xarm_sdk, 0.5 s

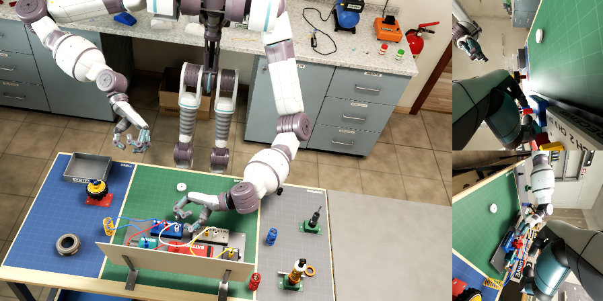R 571 -216 206, 81 -11 -58, 14 99 1, 12, tips 24 36 133, 26 81 135, 9 54 93. L 747 0 69, 61 -56 -56, 64 77 -6, 9, tips 24 -37 134, 26 -79 136, 9 -54 92. Base. Camera 1475 116 1293, -67 0 -74, -10 99 10
right.set_servo_cartesian([570.8, -215.9, 206.2, 179.4, 54.7, 171.5])
right.set_gripper_position(83)
right.move_thumb(24.0, 35.6, 133.0)
right.move_index(25.9, 81.4, 134.9)
right.move_middle(8.8, 53.9, 92.9)
left.set_servo_cartesian([747.0, -0.1, 69.0, -173.5, 55.8, 145.6])
left.set_gripper_position(62)
left.move_thumb(24.4, -37.5, 133.6)
left.move_index(26.3, -78.6, 135.7)
left.move_middle(8.5, -54.4, 91.7)
base.move(0.0, 0.0, 0.0)

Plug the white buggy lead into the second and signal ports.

right.set_servo_cartesian([570.2, -215.8, 206.1, 179.5, 54.7, 171.5])
right.set_gripper_position(84)
right.move_thumb(24.3, 35.3, 132.9)
right.move_middle(8.8, 53.9, 92.7)
left.set_servo_cartesian([675.3, 44.3, 144.5, -175.9, 55.7, 147.8])
left.set_gripper_position(84)
left.move_thumb(24.4, -35.3, 133.5)
left.move_index(26.3, -80.7, 135.6)
left.move_middle(8.6, -54.5, 91.8)
base.move(-0.1, 0.1, 0.0)
